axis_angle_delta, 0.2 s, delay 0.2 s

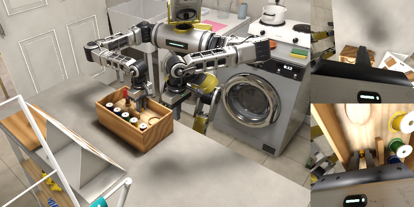R 373 -41 84, 0 0 -100, 98 -21 0, 18. L 473 197 202, 0 0 -100, 98 -20 0, 0. Base. Camera 1171 576 852, -67 -45 -59, -53 85 -5

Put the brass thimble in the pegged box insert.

right position: 0.0 0.0 -0.5; gripper: 1.5
base: 0.0 0.0 0.0
